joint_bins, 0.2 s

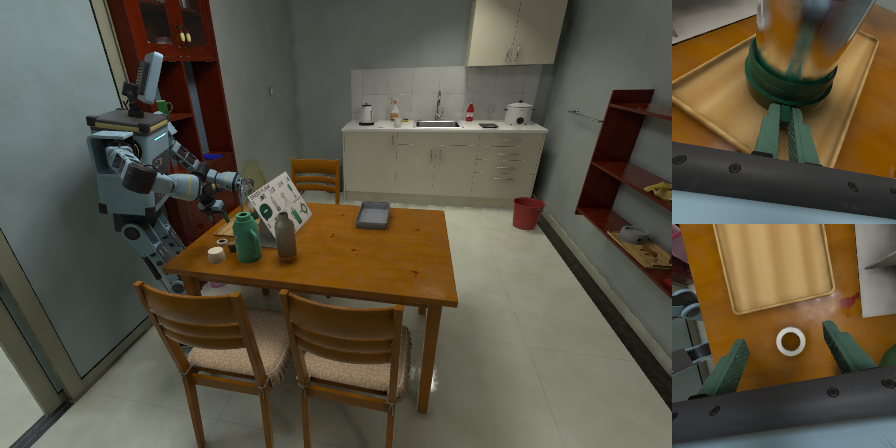R joints 95 63 -116 122 -109 42 -5, 367 -223 882, 15 37 -92, 93 -38 0, 82. L joints 38 21 -30 57 -83 70 -97, 479 131 774, 4 -88 -47, -100 -5 0, 11. Torso joints 503. Base. Camera 728 -1796 1564, 13 89 -44, 99 -16 -3

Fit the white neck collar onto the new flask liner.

119 141 120 120 133 116 97 189 128 127 128 126 128 128 127 0 129 128 128 128
